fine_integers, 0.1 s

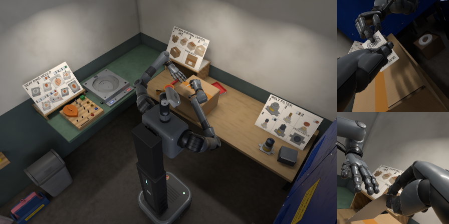R 568 222 339, 28 72 -63, 54 43 73, 0, tips 17 43 122, 24 52 124, 6 45 64, -14 43 56. L 557 398 288, 0 -19 -98, -4 98 -19, 27, tips 58 -103 74, 33 -139 101, 6 -153 101, -22 -144 97. Base. Camera -606 -704 1694, 46 47 -75, 70 -71 -2
56822,22221,33949,10028,26456,13462,0,1683,4284,12230,2398,5239,12377,560,4506,6383,-1359,4314,5629,55711,39805,28814,607,-31240,2963,2676,5799,-10298,7443,3290,-13950,10065,560,-15300,10140,-2184,-14393,9719,0,0,0

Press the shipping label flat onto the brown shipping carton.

56639,22158,31843,9892,26421,13631,0,2059,5022,11965,2301,4395,12046,560,4507,6375,-1339,4323,5631,55702,39730,28859,607,-31242,2950,2740,5799,-10348,7472,3286,-14220,9699,560,-15253,10127,-2137,-14372,9659,4,1,-2
